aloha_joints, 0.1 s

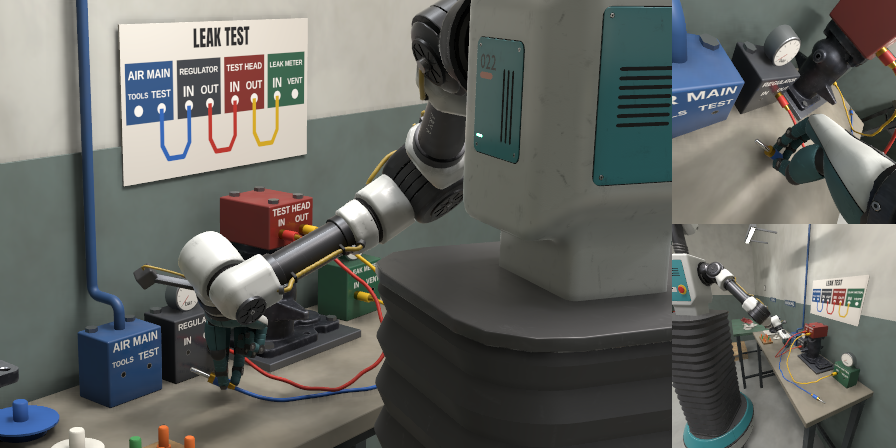R joints -29 50 101 19 -94 135, 178 -566 838, 0 0 -100, -53 -85 0, 5, tips 17 37 124, 26 59 127, 5 56 126, -10 43 56, -22 42 51. Torso joints 452. Base. Camera 564 889 1411, -35 -91 -22, -94 35 1
[-0.511, 0.866, 1.754, 0.326, -1.640, 2.363, 0.05, 0.017, 0.037, 0.124, 0.026, 0.059, 0.127, 0.005, 0.056, 0.126, -0.010, 0.043, 0.056, -0.022, 0.042, 0.051, 0.452, 0.000, 0.000, 0.000]

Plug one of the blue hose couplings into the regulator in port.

[-0.489, 0.812, 1.717, 0.267, -1.613, 2.322, 0.00, 0.023, 0.084, 0.094, 0.017, 0.028, 0.111, 0.005, 0.032, 0.110, -0.010, 0.043, 0.056, -0.021, 0.041, 0.051, 0.452, 0.000, 0.000, 0.000]
